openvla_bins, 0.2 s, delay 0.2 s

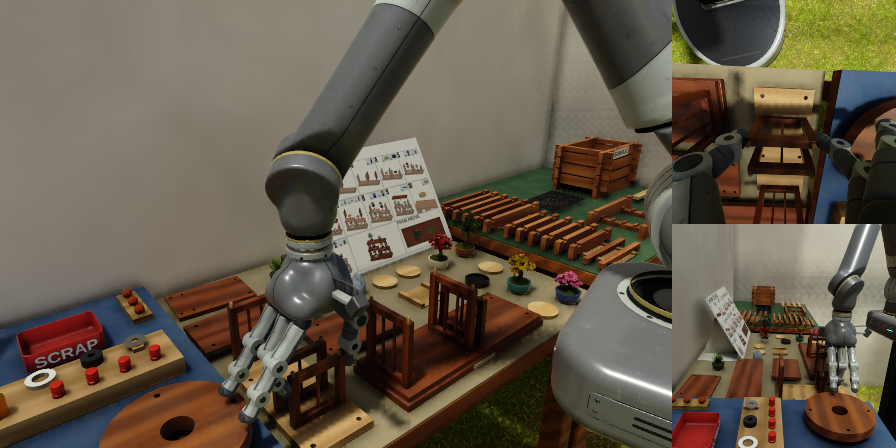R -29 201 686, 2 94 35, -80 23 -56, 86, tips 0 -58 176, 30 118 162, 0 51 178, -30 118 163. Base. Camera 524, -3 -94 -35

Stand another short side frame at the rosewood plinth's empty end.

128 122 126 128 128 128 118 128 124 129 128 127 129 128 133 130 128 126 129 128 128 128
